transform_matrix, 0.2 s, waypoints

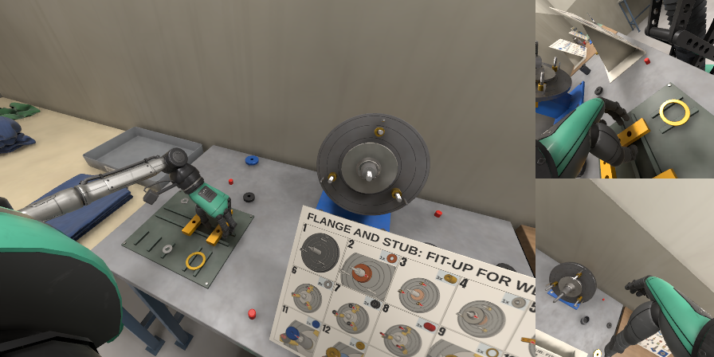R 473 -151 594, 0 0 -100, 100 0 0, 96, tips 15 -12 123, 21 106 124, 4 106 125, -13 107 122, -28 104 102. L 388 346 35, 0 -1 -100, -1 100 -1, 45, tips 15 -17 124, 24 -77 125, 6 -77 125, -10 -40 66, -21 -39 60. Base. Head 26 39. Camera 89 37 565, 68 33 -65, 43 -90 -1
right matrix: 0.000 1.000 -0.001 0.473 1.000 0.000 0.000 -0.151 0.000 -0.001 -1.000 0.594; gripper: 0.096; thumb: 0.015 -0.012 0.123; index: 0.021 0.106 0.124; middle: 0.004 0.106 0.125; ring: -0.013 0.107 0.122; little: -0.028 0.104 0.102
left matrix: -1.000 -0.008 0.001 0.388 -0.008 1.000 -0.007 0.346 -0.001 -0.007 -1.000 0.035; gripper: 0.045; thumb: 0.015 -0.017 0.124; index: 0.024 -0.077 0.125; middle: 0.006 -0.077 0.125; ring: -0.010 -0.040 0.066; little: -0.021 -0.039 0.060
base: 0.000 0.000 0.000
head: 0.447 0.684

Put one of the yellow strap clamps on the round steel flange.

right matrix: 0.000 1.000 -0.001 0.474 1.000 0.000 0.001 -0.151 0.001 -0.001 -1.000 0.594
left matrix: -1.000 -0.008 0.001 0.387 -0.008 1.000 -0.007 0.346 -0.001 -0.007 -1.000 0.022; gripper: 0.044; thumb: 0.015 -0.016 0.124; index: 0.024 -0.076 0.125; middle: 0.006 -0.076 0.125; ring: -0.010 -0.040 0.067; little: -0.020 -0.039 0.060
